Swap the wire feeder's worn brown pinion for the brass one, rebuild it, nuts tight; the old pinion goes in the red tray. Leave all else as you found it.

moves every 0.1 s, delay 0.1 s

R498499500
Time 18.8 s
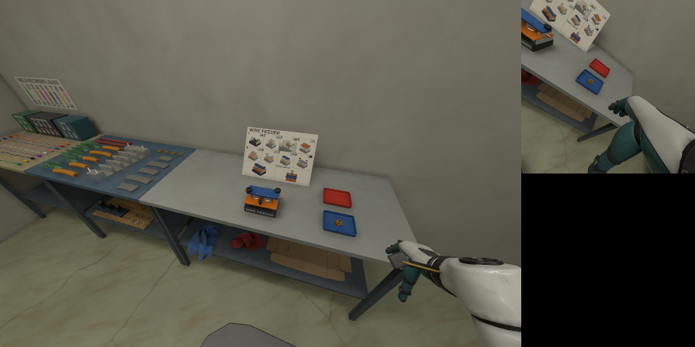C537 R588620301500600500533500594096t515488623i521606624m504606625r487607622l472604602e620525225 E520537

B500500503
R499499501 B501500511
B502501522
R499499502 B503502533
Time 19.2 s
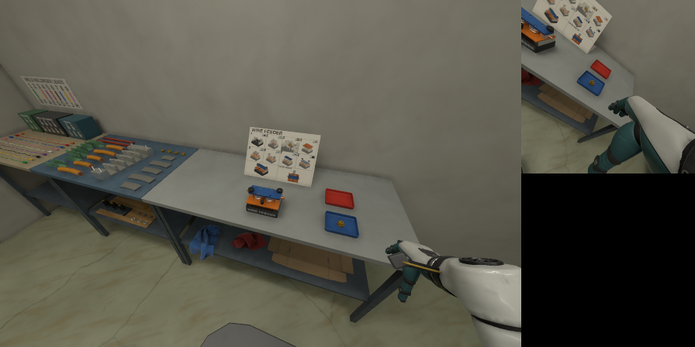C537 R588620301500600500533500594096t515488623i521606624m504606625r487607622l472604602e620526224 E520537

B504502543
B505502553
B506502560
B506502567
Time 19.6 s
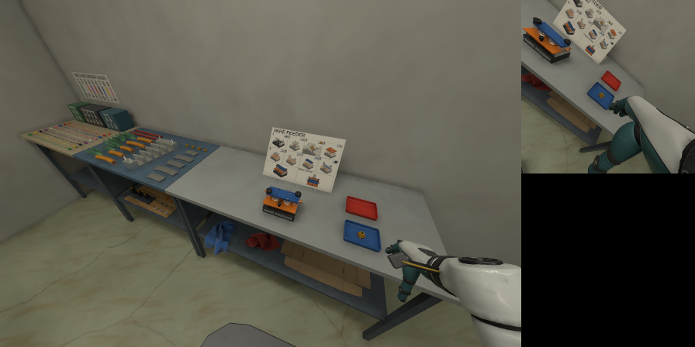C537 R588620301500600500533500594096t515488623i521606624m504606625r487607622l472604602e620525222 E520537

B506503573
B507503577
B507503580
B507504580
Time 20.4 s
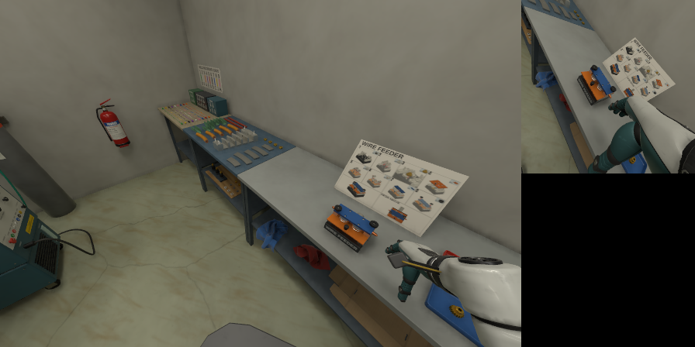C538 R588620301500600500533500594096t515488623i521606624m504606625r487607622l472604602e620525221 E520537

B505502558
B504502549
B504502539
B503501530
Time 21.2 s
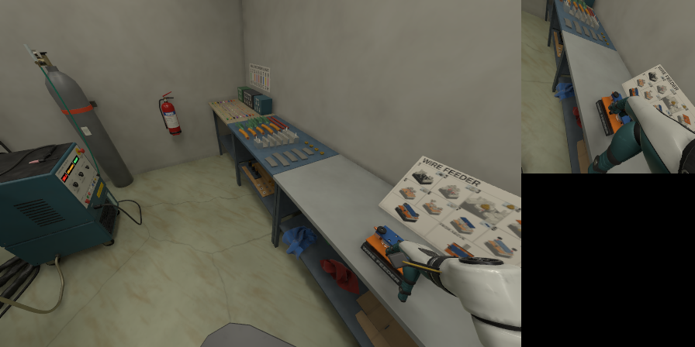C538 R588620301500600500533500594096t515488623i521606624m504606625r487607622l472604602e620525224 E520537

hold
hold
hold
E498500
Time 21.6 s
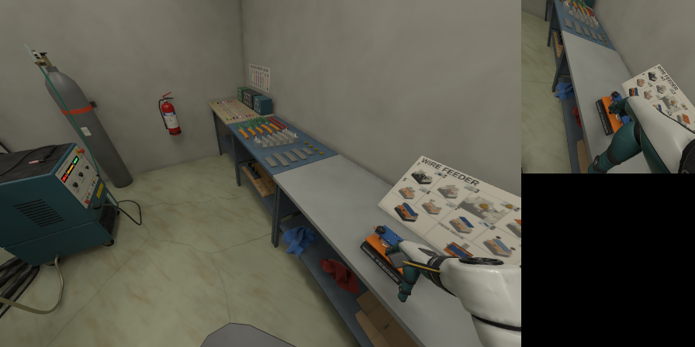C537 R588620301500600500533500594096t515488623i521606624m504606625r487607622l472604602e620525225 E520537

E484502
E457507
E424512
E393516
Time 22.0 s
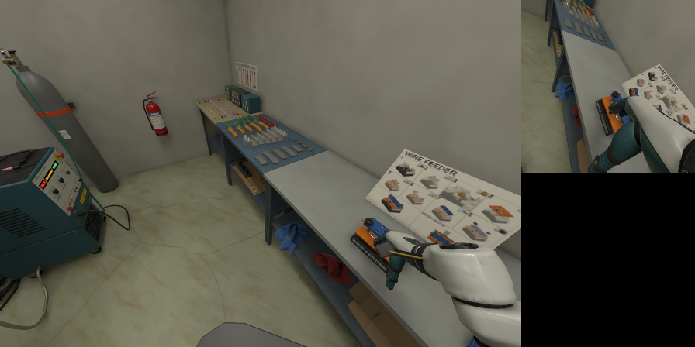C538 R580620310500600500524500597096t515488623i521606624m504606625r487607622l472604602e620525237 E514538

E371520
E360521
E361521
E375519
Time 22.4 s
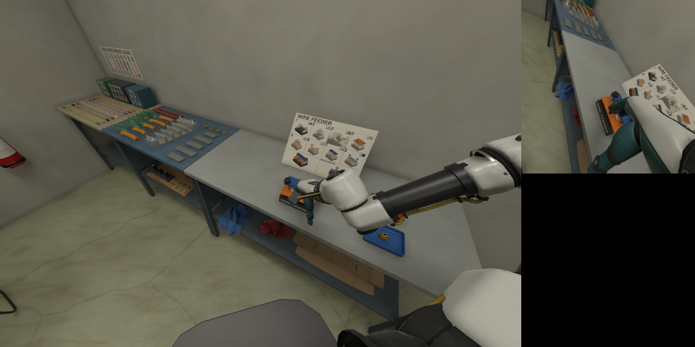C543 R526618341500600500470500595096t515488623i521606624m504606625r487607622l472604602e598523299 E482543

E401515
E437510
hold
hold
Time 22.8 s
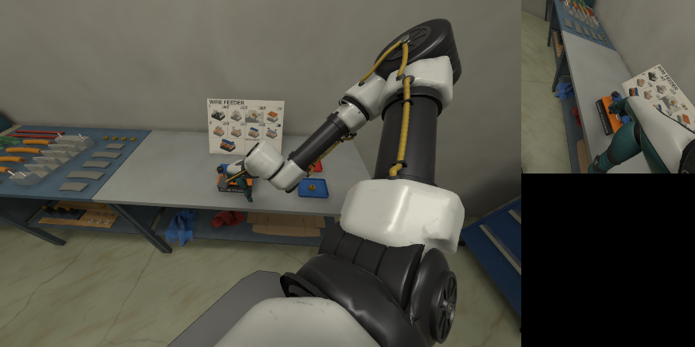C547 R480617342500600500434500575096t515488623i521606624m504606625r487607622l472604602e562522333 E459547

hold
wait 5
Ri501500500r500487501l500497502
Ri502500500m501500500r500460494l502476507
Ri502500500m502500500r502440468l506444494
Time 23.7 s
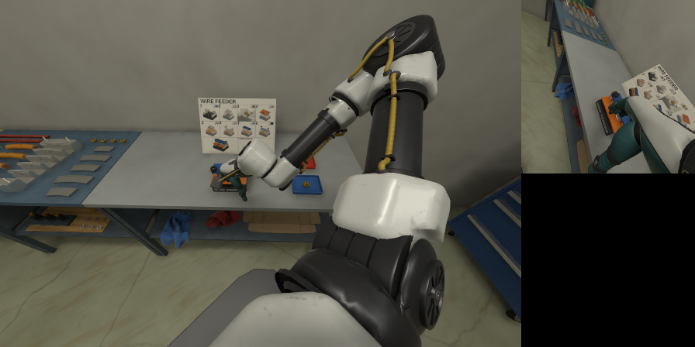C547 R477617342500600500432500574096t515488623i521606624m504606625r487603622l472604603e559522335 E457547

Rm502500500r503451451l507440465
Rr503478455l504465454
Rl501493468
Rl500501487
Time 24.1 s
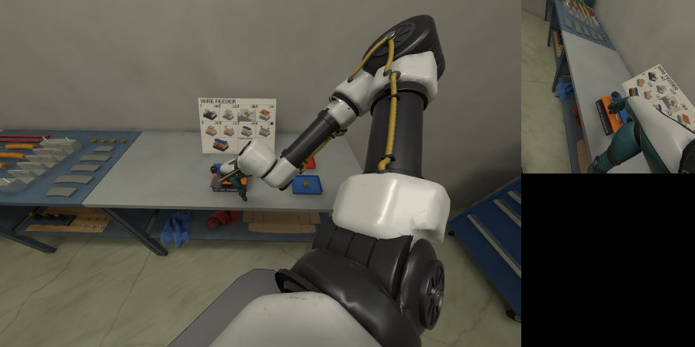C547 R477617342500600500432500574096t515488623i523606624m506606625r490540575l479537574e559522335 E457547

Rr500500497l501500495
R499498500l501500497
R499497503501500500500
R500495508503501501500
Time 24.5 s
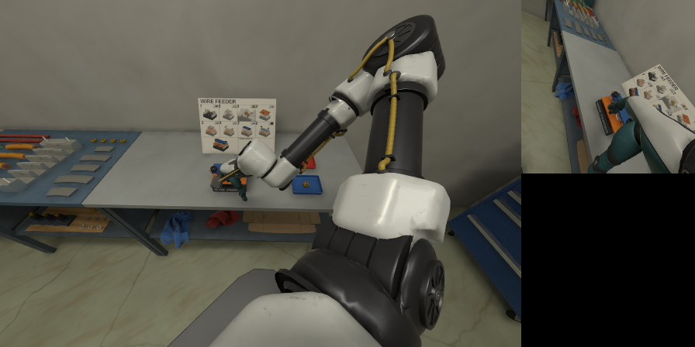C547 R477617342500600500432500573096t515488623i523606624m506606625r490540566l479539560e560522335 E457547

R501492513504502501500
R502490518505502501500
R503487523507502502500
R505485528508503502500
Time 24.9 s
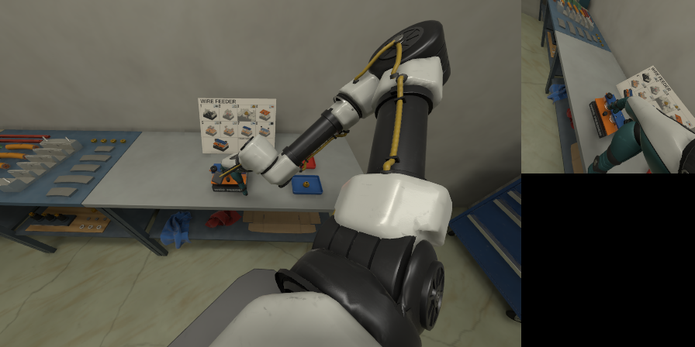C547 R478614348499600505434496575096t515488623i523606624m506606625r490540566l479539560e563524334 E457547

R508483532509505502500
R510481534509505501500
R513480537510506501500
R517481537509506501500
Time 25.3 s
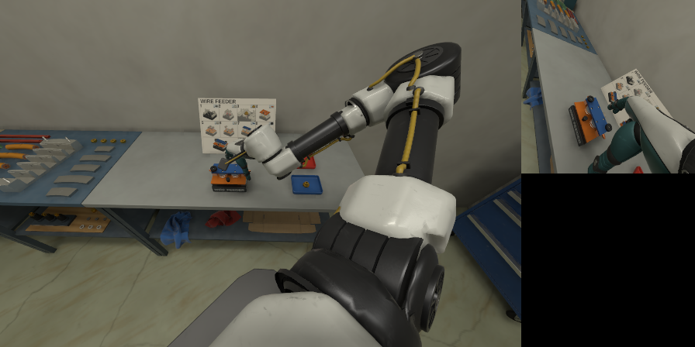C547 R481607362497598517438485577096t515488623i523606624m506606625r490540566l479539560e572530331 E457547

R520482538509507501500
R523483538508508500500
R524486535507508499500
R526489533505508499500
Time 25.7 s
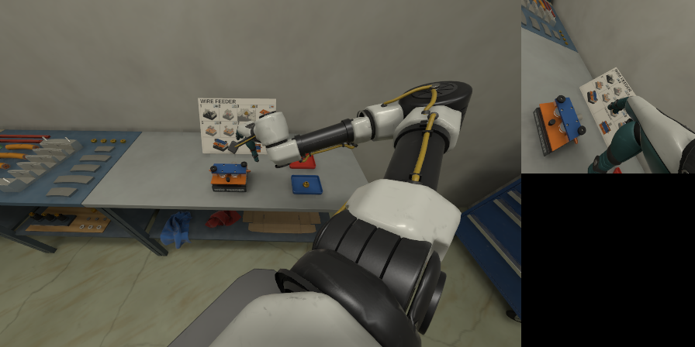C547 R489600378498596529446474580096t515488623i523606624m506606625r490540566l479539560e581543327 E457547

R526493531504508499500
R524499527502507498500
R522504524500506498500
R518508520498505498500e492550493
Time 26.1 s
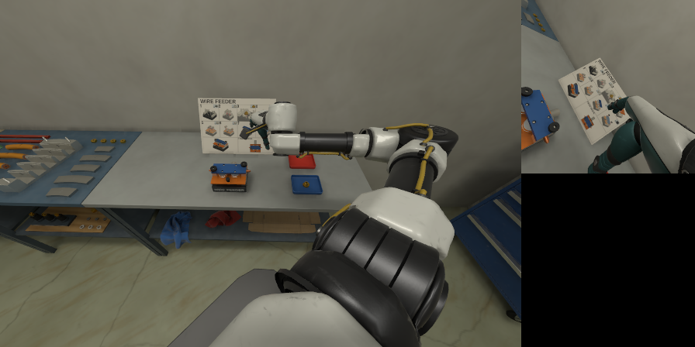C547 R501597392503594534455471584096t515488623i523606624m506606625r490540566l479539560e585563324 E457547

R513512516496504498500e486548494
R507515511495502498500
R500519508494500499500
R494520505493497499500
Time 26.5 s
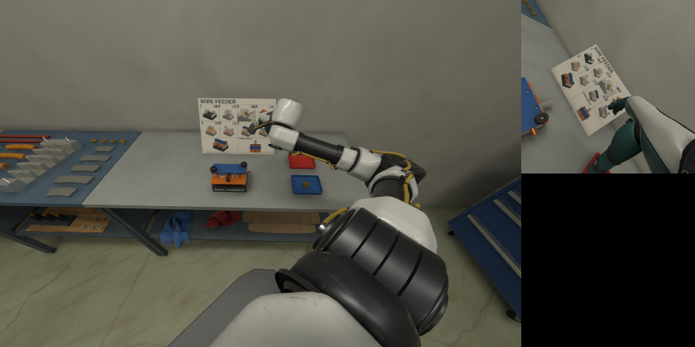C547 R507603398507596528459477588096t515488623i523606624m506606625r490540566l479539560e580583321 E457547

R488520502492495499500
R482520499492493499500
R477518496492492500500
R474516494493491501500
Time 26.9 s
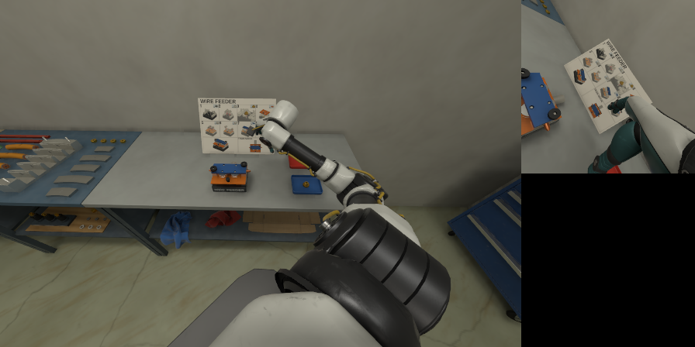C547 R503612399506598517453488587096t515488623i523606624m506606625r490540566l479539560e566600320 E457547

R471514493493490501500
R470511492494489501500
R470508491495489501500
R472505490496490501500
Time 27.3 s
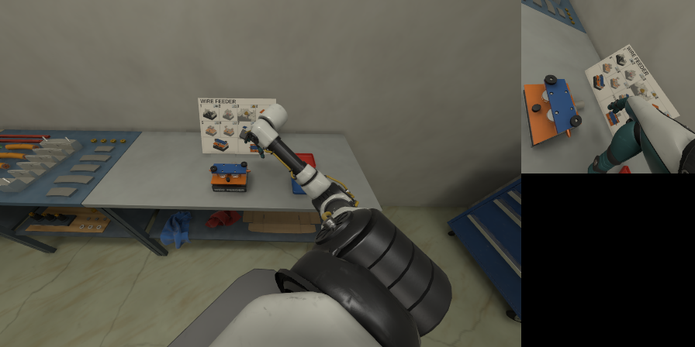C547 R492619397503600507441496580096t515488623i523606624m506606625r490540566l479539560e551609320 E457547

R473504490496491501500
R476502491497491501500
R480501492498493501500
R484499494498494501500
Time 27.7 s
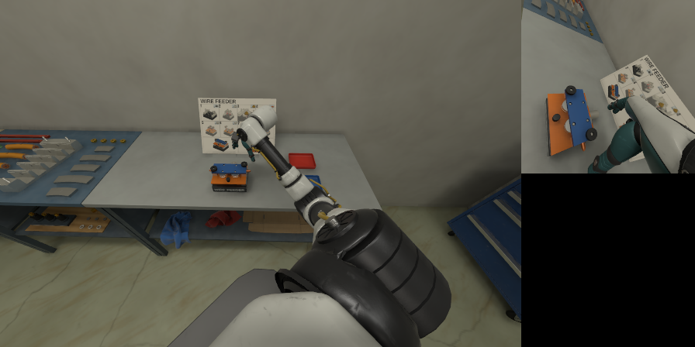C547 R481621393501600502430500571096t515488623i523606624m506606625r490540566l479539560e539612320 E457547

R489499495499496501500
R495498497
R498498497
R500498498500500500500
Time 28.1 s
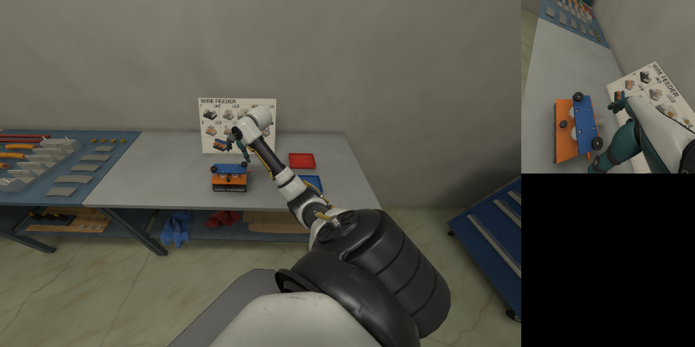C547 R476622391500600500426500567096t515488623i523606624m506606625r490540566l479539560e535613320 E457547

hold
R500498499
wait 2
R499498498
R499496497
hold
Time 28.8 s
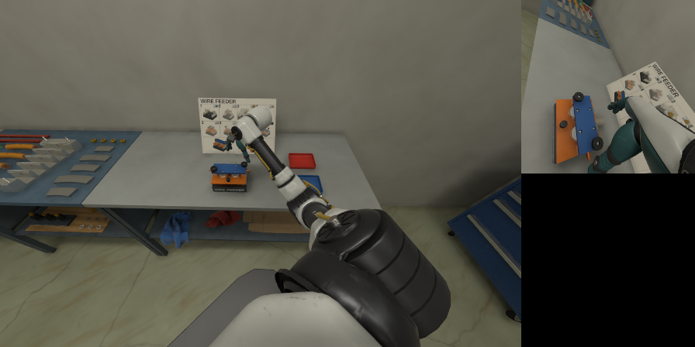C547 R476622391500600500426500567096t515488623i523606624m506606625r490540566l479539560e534613320 E457547

hold
hold
Rt500510501i500486501m500489500
Rt500512501i500485501m500488500
Rt500514501i500488500m500488500
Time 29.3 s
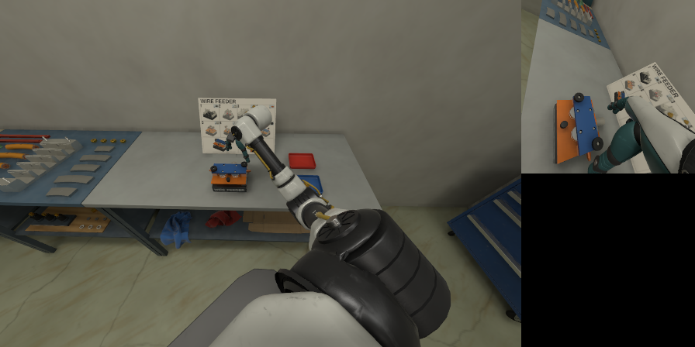C547 R476621391500600500426500567096t515490624i523601625m506603625r490540566l479539560e534613320 E457547

Rt500512500i501489500m500488500
Rt500512500i501488500m500488500
Rt500512500i500488500m500488500
Rt500511500i500494500m500488500
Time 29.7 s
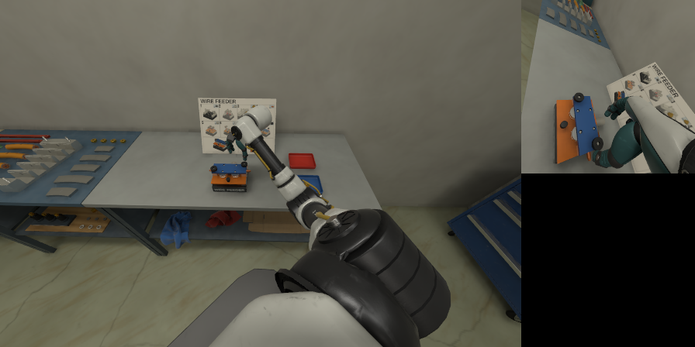C547 R476621391500600500426500567062t515508624i524583626m506586625r490540566l479539560e534613320 E457547

Rt500509500i500495500m500495500
Rt500502500i500496500m500495500
Rt500503500
Rt500506499i499496499m500495499l500500499
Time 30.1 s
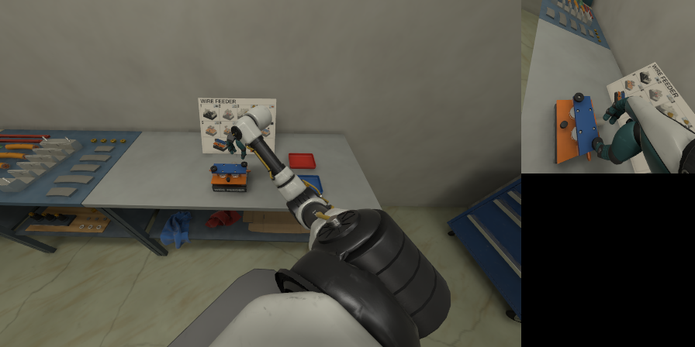C547 R476621391500600500426500567042t515519625i524575625m506576625r490540566l479539560e534613320 E457547

Rt500502500i500499500m500499500l499500500
Ri500501500l500500501
Rl500500501
Rl501500500
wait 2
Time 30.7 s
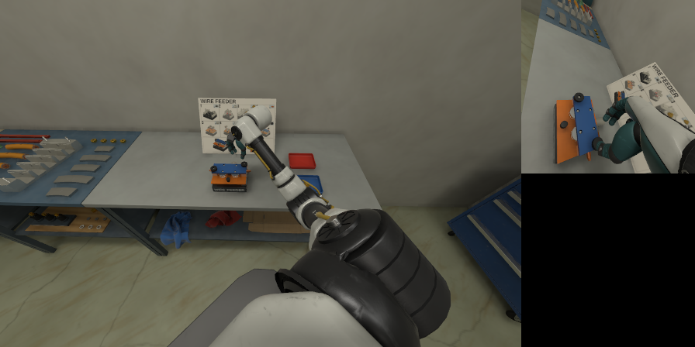C547 R476621391500600500426500567038t515521624i524573625m506573625r490540566l479539560e534613320 E457547

hold
B498499501
B493495502
B489491503
B489492504
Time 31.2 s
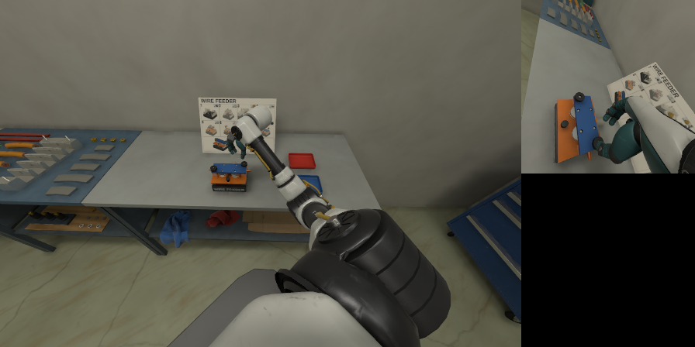C547 R477621391500600500426500567038t515521624i524574625m506573625r490540566l479539560e535613320 E457547

hold
hold
hold
hold
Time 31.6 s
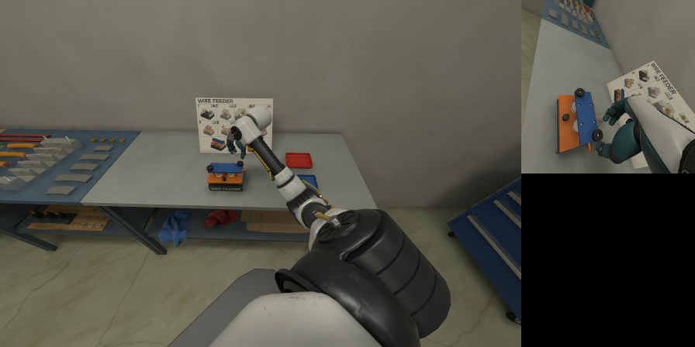C547 R475621391500600500426500567038t515521624i524573625m506573625r490540566l479539560e533613320 E457547

hold
hold
hold
hold
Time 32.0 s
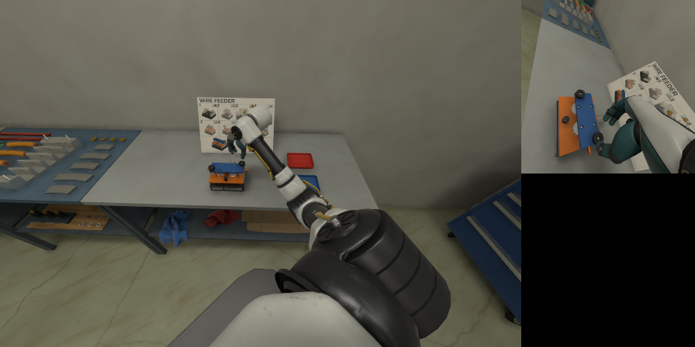C547 R476621391500600500426500567038t515521624i524574625m506573625r490540566l479539560e535613320 E457547

hold
hold
hold
hold
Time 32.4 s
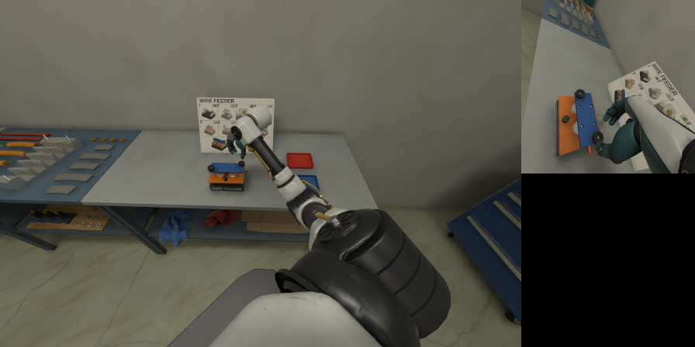C547 R476621391500600500426500567038t515521624i524574625m506573625r490540566l479539560e534613320 E457547

hold
hold
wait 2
R500505499500504500500
R500514500500510500500
